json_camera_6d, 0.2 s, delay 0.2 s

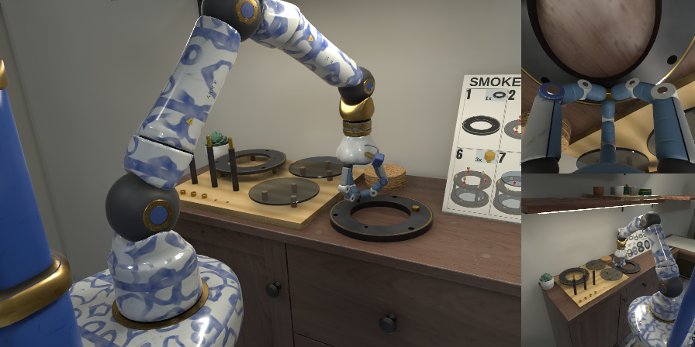R 218 55 1024, 9 94 33, -96 0 27, 8, tips 0 -11 132, 11 7 132, -10 6 133. Base. Camera 431, -9 -94 -33
{"arm": {"position": [0.218, 0.055, 1.024], "rotation": [-0.250, 0.341, -0.906, -0.964, -0.002, 0.265], "gripper": 0.008, "thumb": [0.000, -0.011, 0.132], "index": [0.011, 0.007, 0.132], "middle": [-0.010, 0.006, 0.133]}, "base": [0.000, 0.000, 0.000]}

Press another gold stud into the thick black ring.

{"arm": {"position": [0.219, 0.062, 1.026], "rotation": [-0.250, 0.342, -0.906, -0.964, -0.002, 0.265], "gripper": 0.024, "thumb": [0.000, 0.013, 0.107], "index": [-0.021, -0.012, 0.091], "middle": [0.022, -0.012, 0.091]}, "base": [0.000, 0.000, 0.000]}
